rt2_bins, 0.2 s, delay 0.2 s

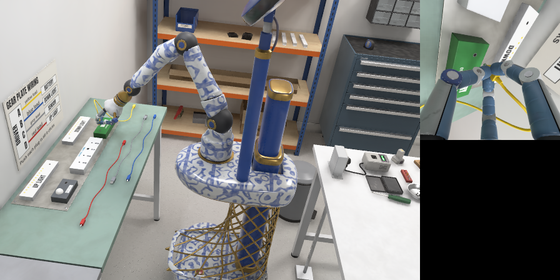R 617 -122 935, 63 -1 -78, 77 -13 62, 3, tips 0 -6 143, 10 3 144, -11 4 144. Base. Camera 44 1389 1895, 3 -84 -55, -99 -9 9

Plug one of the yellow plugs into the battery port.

0 127 129 127 129 129 133 234 128 127 128 128 128 128 128 128 128 128 128 128
